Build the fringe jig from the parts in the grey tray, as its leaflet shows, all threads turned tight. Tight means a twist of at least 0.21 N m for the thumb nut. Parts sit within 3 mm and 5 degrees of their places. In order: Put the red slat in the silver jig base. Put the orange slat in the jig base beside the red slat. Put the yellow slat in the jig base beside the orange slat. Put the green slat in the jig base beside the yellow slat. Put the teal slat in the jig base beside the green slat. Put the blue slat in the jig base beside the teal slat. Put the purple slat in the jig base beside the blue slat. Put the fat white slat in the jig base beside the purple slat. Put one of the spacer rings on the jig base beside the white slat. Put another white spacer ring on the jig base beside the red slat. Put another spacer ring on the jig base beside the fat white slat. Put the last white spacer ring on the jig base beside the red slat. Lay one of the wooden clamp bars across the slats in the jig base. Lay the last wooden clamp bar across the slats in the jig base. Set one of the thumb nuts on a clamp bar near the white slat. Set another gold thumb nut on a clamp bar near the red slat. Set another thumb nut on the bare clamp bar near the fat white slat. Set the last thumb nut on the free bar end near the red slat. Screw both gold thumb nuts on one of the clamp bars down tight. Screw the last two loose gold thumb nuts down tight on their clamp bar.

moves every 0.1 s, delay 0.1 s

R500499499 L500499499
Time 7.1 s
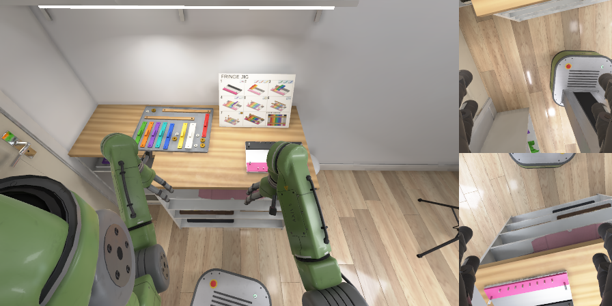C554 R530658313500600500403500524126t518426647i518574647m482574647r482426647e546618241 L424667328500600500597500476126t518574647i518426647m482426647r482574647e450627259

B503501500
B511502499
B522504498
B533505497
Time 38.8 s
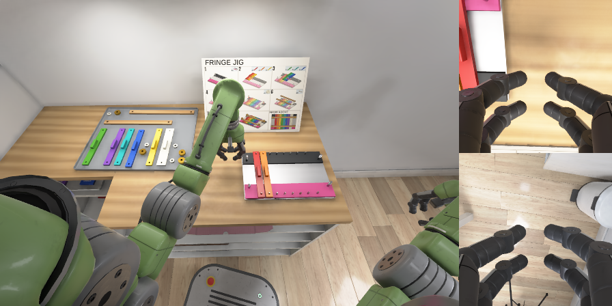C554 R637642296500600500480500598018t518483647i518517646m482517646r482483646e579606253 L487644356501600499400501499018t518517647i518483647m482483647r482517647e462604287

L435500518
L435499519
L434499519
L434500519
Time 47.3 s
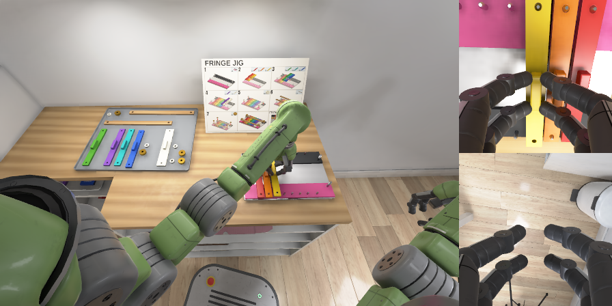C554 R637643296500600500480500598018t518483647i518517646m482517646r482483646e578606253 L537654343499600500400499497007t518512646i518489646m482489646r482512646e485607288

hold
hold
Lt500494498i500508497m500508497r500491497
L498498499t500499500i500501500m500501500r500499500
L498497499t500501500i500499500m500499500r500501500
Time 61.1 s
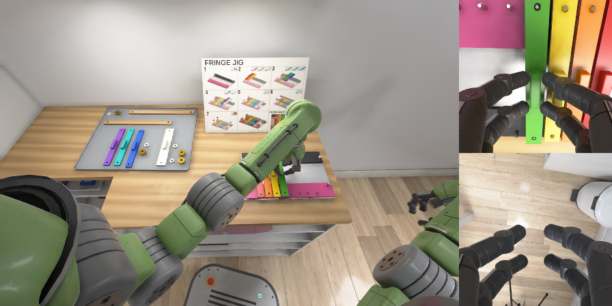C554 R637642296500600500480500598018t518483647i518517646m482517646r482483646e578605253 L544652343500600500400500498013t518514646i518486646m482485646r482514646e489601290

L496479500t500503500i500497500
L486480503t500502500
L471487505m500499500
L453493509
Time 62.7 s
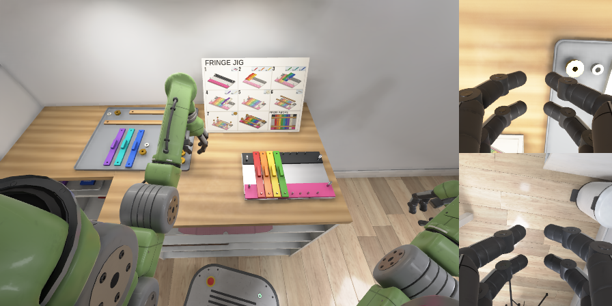C554 R637642296500600500480500598018t518483647i518517646m482517646r482483646e579605253 L458644361501600500400501500018t518517646i518483646m482483647r482517647e453603288

L432500514
L432500514
L432500514
L433499514
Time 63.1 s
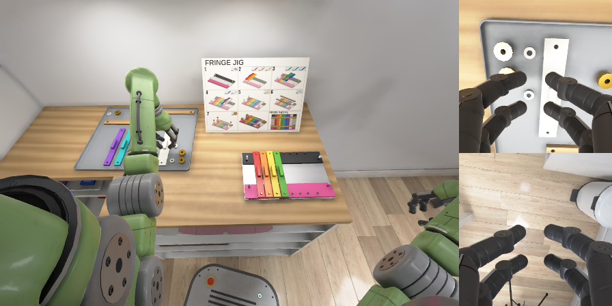C554 R637642296500600500480500598018t518483647i518517646m482517646r482483646e579605253 L430644367501600499400501500018t518517646i518483646m482483647r482517647e443602295

L433500514501501501500
L433503514
L434506514
L441509513
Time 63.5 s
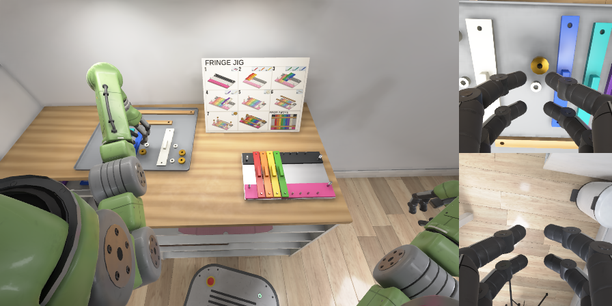C554 R637642296500600500480500598018t518483647i518517646m482517646r482483646e579605253 L402646373501600499400501501018t518517646i518483646m482483647r482517647e430601304

L450511511
L465509507
L478506504
L490502502
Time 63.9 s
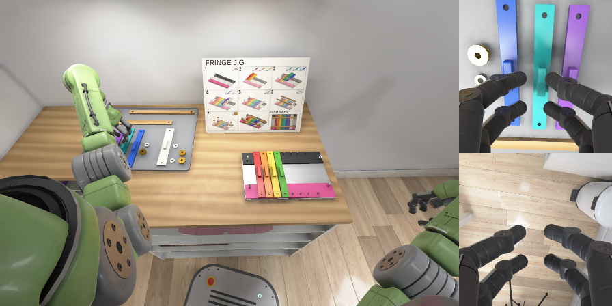C554 R637642296500600500480500598018t518483647i518517646m482517646r482483646e579605253 L386650377501600499400501501019t518517646i518483646m482483647r482517647e422600309

hold
hold
hold
hold
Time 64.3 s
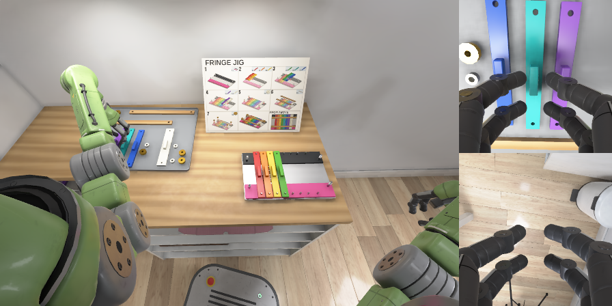C554 R637642296500600500480500598018t518483647i518517646m482517646r482483646e579605253 L386650377500600500400500501019t518517646i518483646m482483647r482517647e421600310

hold
L501499499
L502499499
hold
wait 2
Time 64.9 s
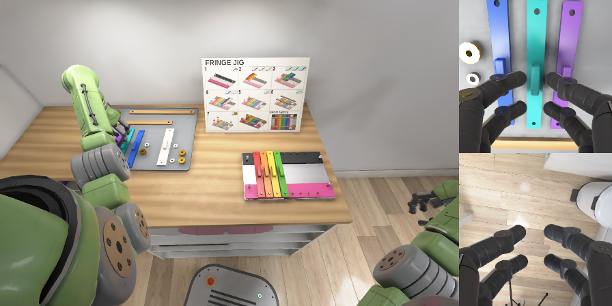C554 R637642296500600500480500598018t518483647i518517646m482517646r482483646e579605253 L386650377500600500400500501019t518517646i518483646m482483647r482517647e422600310

L500503499
L500508499
L500515499
L500518500
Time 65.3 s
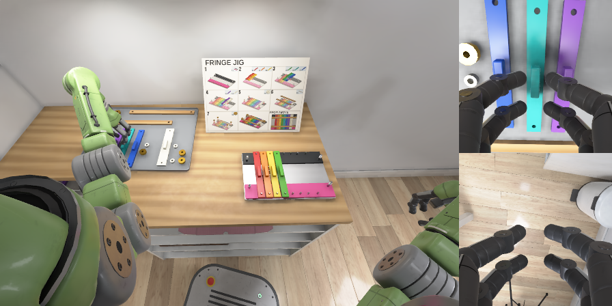C554 R637642296500600500480500598018t518483647i518517646m482517646r482483646e579605253 L386653377500600500400500501019t518517646i518483646m482483647r482517647e422602309

L501516499
L501510499
L500504499
L500501499
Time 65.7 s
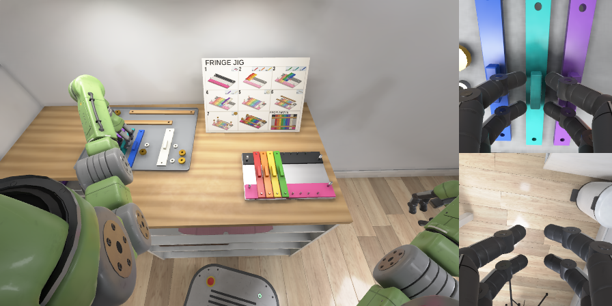C554 R637642296500600500480500598018t518483647i518517646m482517646r482483646e579605253 L386658377500600500400500501019t518517646i518483646m482483647r482517647e422604309

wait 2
Lt500496500i500505500m500505500r500495500
hold
Lt500495500m500505500r500495500
Lt500495500i500505500m500505500r500495500
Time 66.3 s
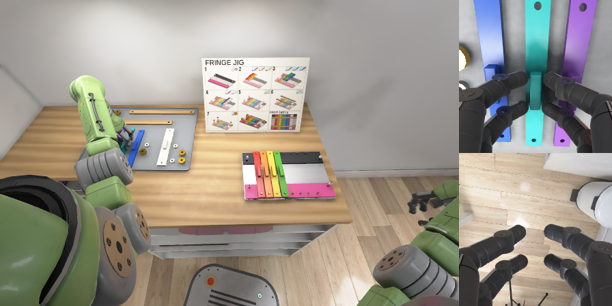C554 R637642296500600500480500598018t518483647i518517646m482517646r482483646e579605253 L386658377500600500400500501012t518514646i518486647m482486647r482514647e422604309

Lt500495500i500505500m500501500r500499500
Lt500498499i500504498m500505498r500495498
Lt500494497i500511495m500511495r500489495
Lt500490495i500517492m500517492r500483492
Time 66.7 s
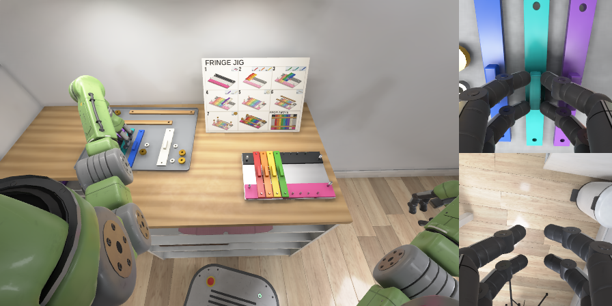C554 R637642296500600500480500598018t518483647i518517646m482517646r482483646e579605253 L386658377500600500400500501008t518512647i518488647m482488647r482512647e422604309

L500494499
L500486499t500490495
L507474497
L519462494
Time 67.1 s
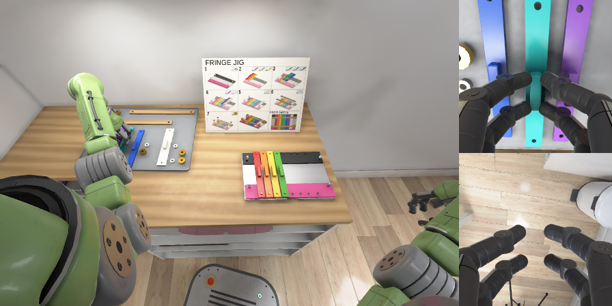C554 R637642296500600500480500598018t518483647i518517646m482517646r482483646e579605253 L388651377500600500400500501007t518512646i518489646m482489646r482512646e423602309

L536465490e518492491
L551479486
L562493483
L565499482499499499500
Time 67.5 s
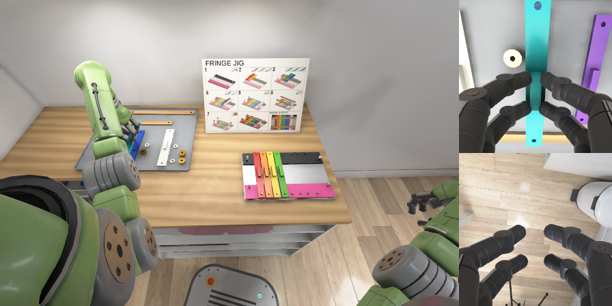C554 R637643296500600500480500598018t518483647i518517646m482517646r482483646e579605253 L409644371499600501400499501007t518512646i518489646m482489646r482511646e433602302

L565500482
L564500482
L564500483
L565500483e524503480
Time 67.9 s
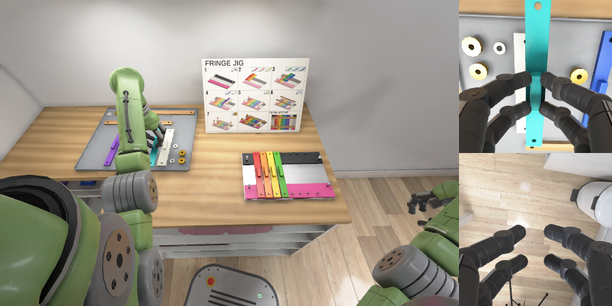C554 R637643296500600500480500598018t518483647i518517646m482517646r482483646e579605253 L435644365499600501400499500007t518512646i518489646m482489646r482511646e445603292

Re501499501 L565500482e522508484
L564500482
L564500483
Re501505501 L564500483500499499500
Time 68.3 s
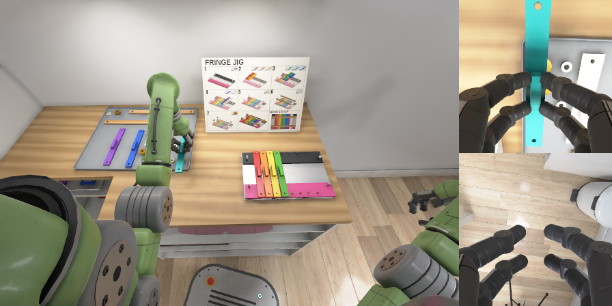C554 R637642296500600500480500598018t518483647i518517646m482517646r482483646e579604253 L459644359499600501400499500007t518512646i518489646m482489646r482511646e454604285

L565500482
L565500482
L565500482499500499500
L564500483
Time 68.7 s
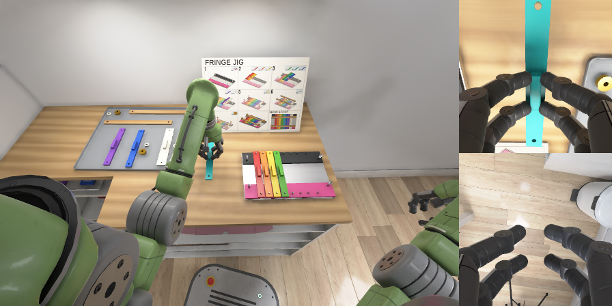C554 R637642296500600500480500598018t518483647i518517646m482517646r482483646e579606253 L489644351499600500400499499007t518511646i518489646m482489646r482511646e461604282

L563499483
L563499483500499499500
L564499482
L564499482
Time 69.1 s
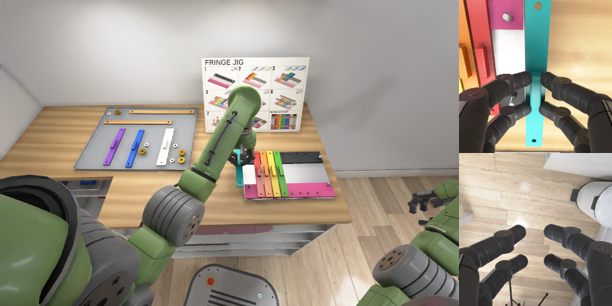C554 R637642296500600500480500598018t518483647i518517646m482517646r482483646e579606253 L512644345499600500400499498007t518511646i518489646m482489646r482511646e471601283

L563500482
L563501483
L560502484
L554503485
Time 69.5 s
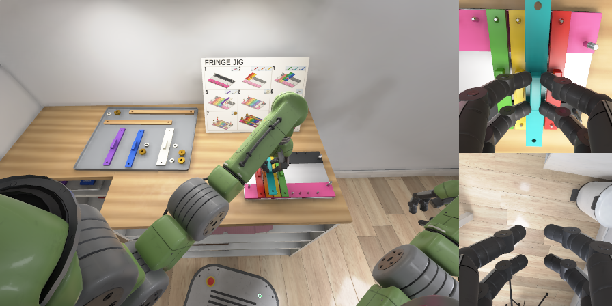C554 R637642296500600500480500598018t518483647i518517646m482517646r482483646e578606253 L538644338499600500400499498007t518511646i518489646m482489646r482511646e484598286

L542503488
L527502492
L514501495
L505500498
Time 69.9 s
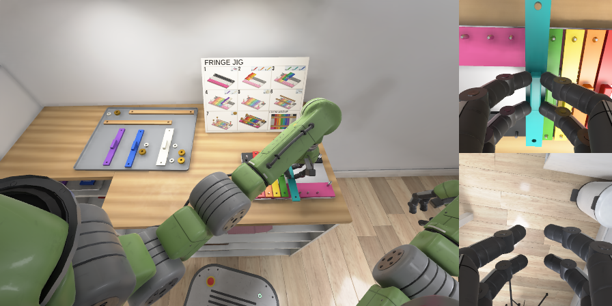C554 R637642296500600500480500598018t518483647i518517646m482517646r482483646e578606253 L551646335499600500400499498007t518511646i518489646m482489646r482511646e492596287

L500499499500499499500
hold
L499500499500500499500
hold
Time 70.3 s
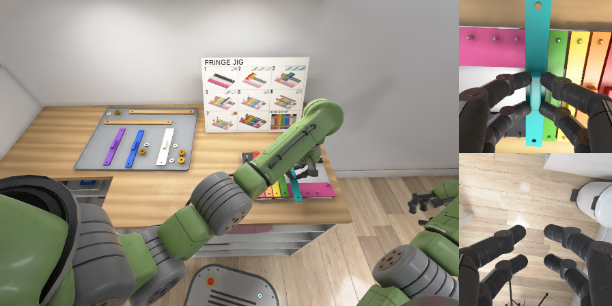C554 R637642296500600500480500598018t518483647i518517646m482517646r482483646e578605253 L551646335500600500400500497007t518511646i518489646m482489646r482511646e492596287

hold
L498499502
L498500506
L498501511
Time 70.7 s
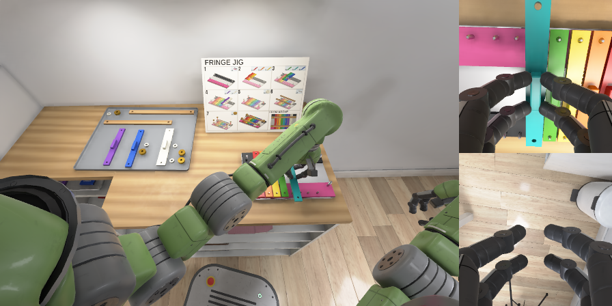C554 R637642296500600500480500598018t518483647i518517646m482517646r482483646e578605253 L551646336500600500400500498007t518511646i518489646m482489646r482511646e492596287

L498503516
L498507516
L498511513
L499513507
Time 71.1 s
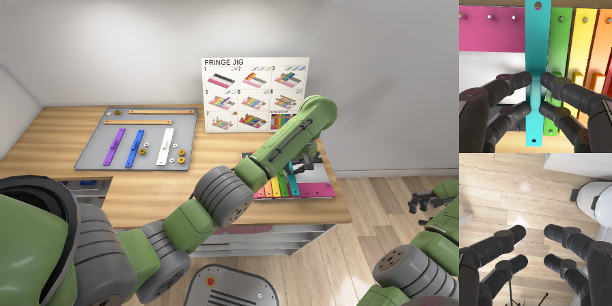C554 R637642296500600500480500598018t518483647i518517646m482517646r482483646e578606253 L551649342500600500400500498007t518511646i518489646m482489646r482511646e493597291

L498513502
L498510500
L498507499
hold
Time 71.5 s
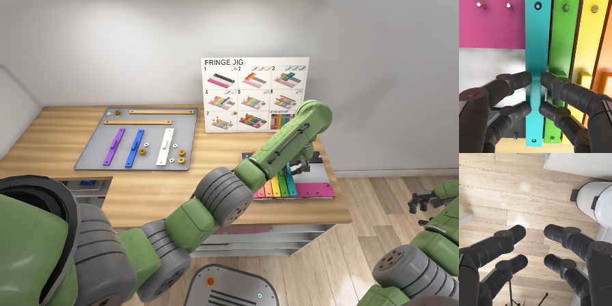C554 R637642296500600500480500598018t518483647i518517646m482517646r482483646e578605253 L551654343500600500400500497007t518511646i518489646m482489646r482511646e493599291

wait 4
L498499499
hold
L498499499
hold
hold
Lt500495498i500508496m500508497r500492497
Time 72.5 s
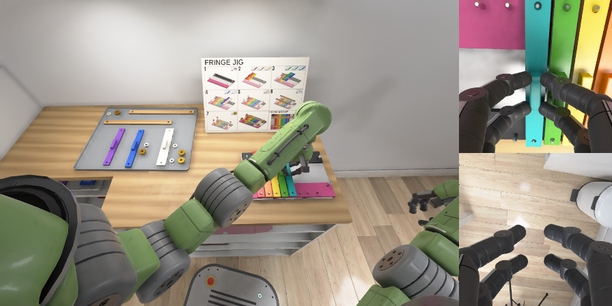C554 R637642296500600500480500598018t518483647i518517646m482517646r482483646e578605253 L550654343501600500400501498007t518512646i518488646m482488646r482511646e493600291

L498498499t500501500i500501500m500501500r500499500
Li500499500m500499500r500501500
L498497499t500502500i500499500m500499500r500502500
L499494499t500502500i500498500m500498500r500503500
L499490499t500503500i500498500m500498500r500503500
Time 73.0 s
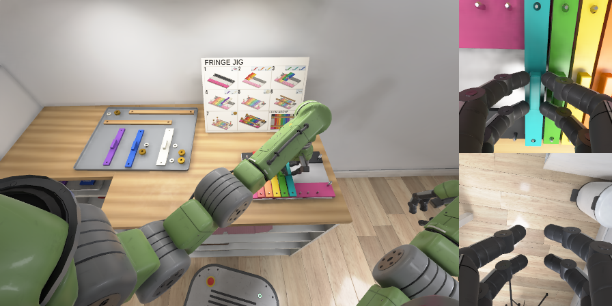C554 R637642296500600500480500598018t518483647i518517646m482517646r482483646e578605253 L550652343500600500400500498012t518514646i518486647m482486647r482514646e493599291

L499483499i500497500m500497500r500503500
L497479500t500502500
L486480502i500498500m500498500r500502500
L472486505500501500500t500501500
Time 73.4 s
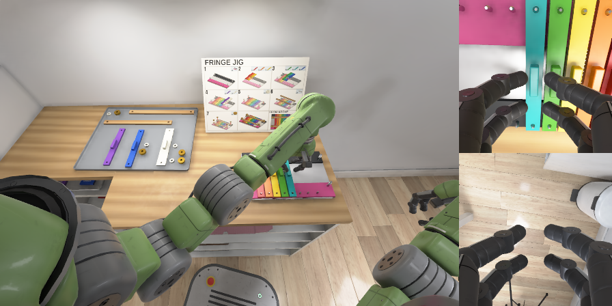C554 R637642296500600500480500598018t518483647i518517646m482517646r482483646e578605253 L548646343501600500400501498017t518516646i518483647m482483647r482516646e492595291

L454493508
L441497512
L435499513
Re501499501 L434500513e468512496
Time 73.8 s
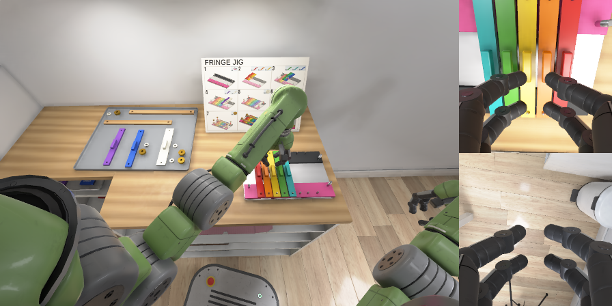C554 R637642296500600500480500598018t518483647i518517646m482517646r482483646e579605253 L527644348501600501400501498018t518517646i518483647m482483647r482517646e479598288

L434500513
L434500513
L434499513
L434500513500501501500
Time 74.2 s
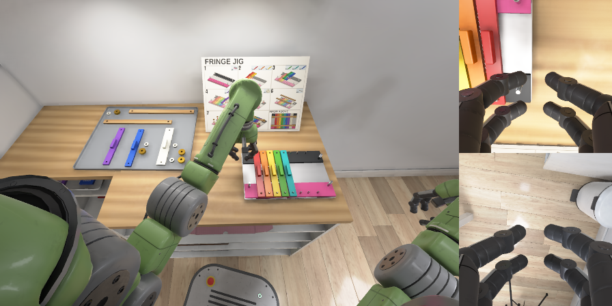C554 R637641296500600500480500598018t518483647i518517646m482517646r482483646e579604253 L497643354501600500400501499018t518517646i518483647m482483647r482517646e467600286

L434500514
L434500513
L434500513
L435500513
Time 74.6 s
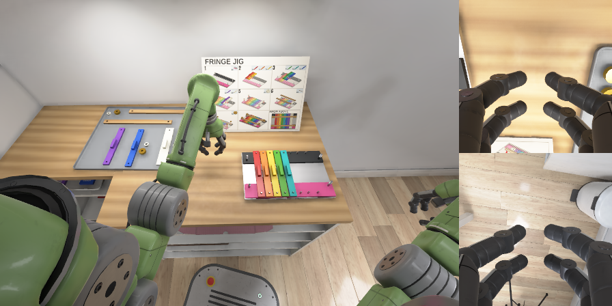C554 R637641296500600500480500598018t518483647i518517646m482517646r482483646e579604253 L470643360501600500400501499018t518517646i518483647m482483647r482517646e458602286

L435500513
L434500513500501501500
L434499513
L435499513
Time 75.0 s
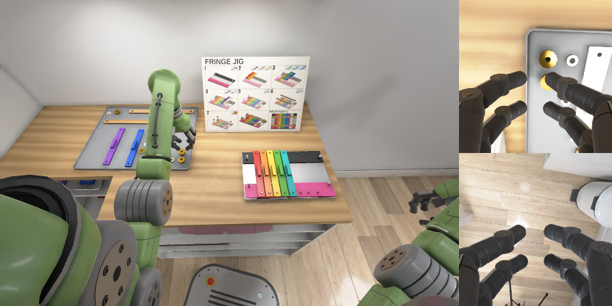C554 R637641296500600500480500598018t518483647i518517646m482517646r482483646e579605253 L443643365501600500400501500018t518517646i518483647m482483647r482517646e449602291

L435500513
L435501513
L435503514
L437506513
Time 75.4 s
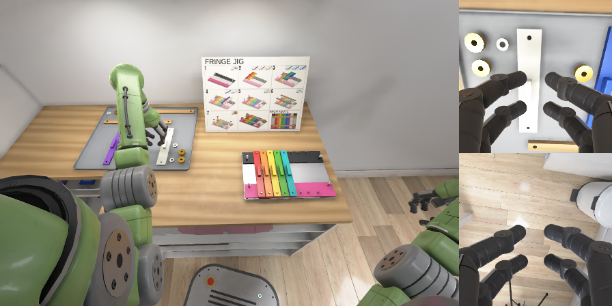C554 R637641296500600500480500598018t518483647i518517646m482517646r482483646e579605253 L420644370501600499400501500018t518517646i518483647m482483647r482517646e439601299

L443509512
L451511510
L465509507
L479506504501501502500
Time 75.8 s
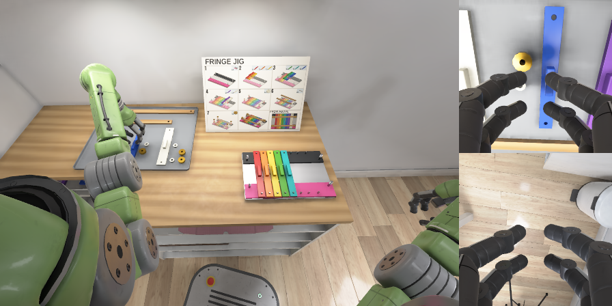C554 R637641296500600500480500598018t518483647i518517646m482517646r482483646e579604253 L400648374501600499400501500018t518517646i518483647m482483647r482517646e429601305

L492502502
L498500500501500501500
hold
hold
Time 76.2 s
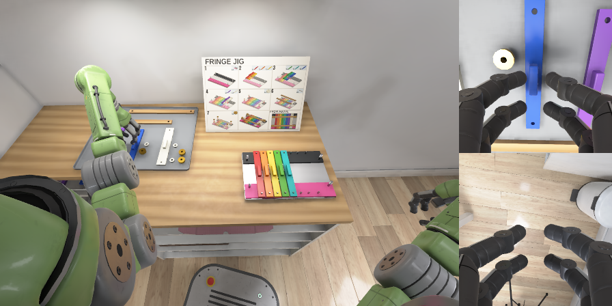C554 R637641296500600500480500598018t518483647i518517646m482517646r482483646e579604253 L397649375500600500400500501018t518517646i518483647m482483647r482517646e428602306

hold
hold
L501500499
L502500499
hold
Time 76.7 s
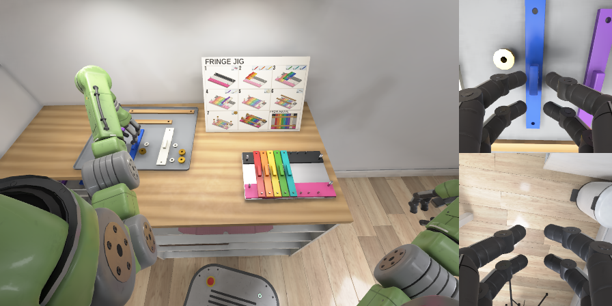C554 R637641296500600500480500598018t518483647i518517646m482517646r482483646e579604253 L398649375500600500400500501018t518517646i518483647m482483647r482517646e428602306

hold
L500499499
hold
L500501499
L500505499
L500511499
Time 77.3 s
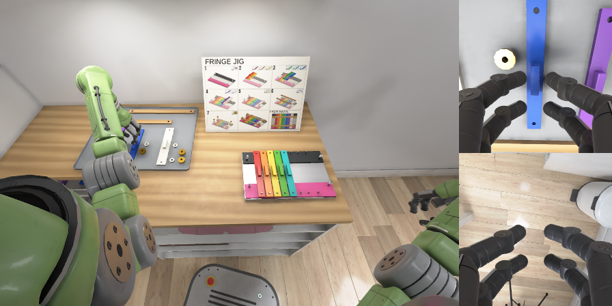C554 R637641296500600500480500598018t518483647i518517646m482517646r482483646e579604253 L398650375500600500400500501018t518517646i518483647m482483647r482517646e428603306

L500517499500499500500
L501518499
L501513499
L500507499
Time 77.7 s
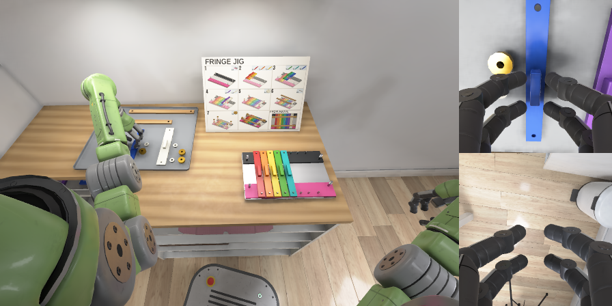C554 R637641296500600500480500598018t518483647i518517646m482517646r482483646e579604253 L398657375500600500400500500018t518517646i518483647m482483647r482517646e429606305

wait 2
L500499499
hold
Lt500496500i500505500m500505500r500496500
hold
